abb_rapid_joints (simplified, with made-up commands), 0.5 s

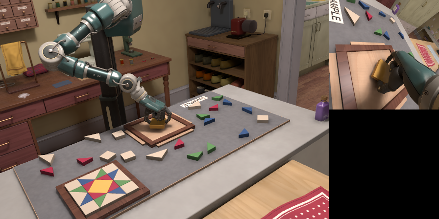R joints -57 46 18 122 34 -32 14, 268 -346 38, 0 0 -100, 100 8 0, 40, tips 15 9 116, 15 83 115, 6 45 64, -10 42 57, -21 41 52. Torso joints 895. Base. Camera 631 -1502 664, -25 87 -42, 97 23 -9
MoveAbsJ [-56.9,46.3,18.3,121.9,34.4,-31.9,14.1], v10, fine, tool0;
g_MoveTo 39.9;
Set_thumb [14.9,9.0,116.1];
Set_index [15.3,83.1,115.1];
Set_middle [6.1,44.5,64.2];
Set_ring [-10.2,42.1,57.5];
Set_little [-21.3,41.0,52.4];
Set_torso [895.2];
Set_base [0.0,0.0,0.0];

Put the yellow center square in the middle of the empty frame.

MoveAbsJ [-55.7,46.0,16.9,120.7,33.9,-31.4,13.8], v20, fine, tool0;
g_MoveTo 24.5;
Set_thumb [14.7,14.9,115.5];
Set_index [15.9,77.0,114.4];
Set_middle [6.1,44.6,64.1];
Set_ring [-10.5,42.4,57.0];
Set_little [-20.7,40.9,52.5];
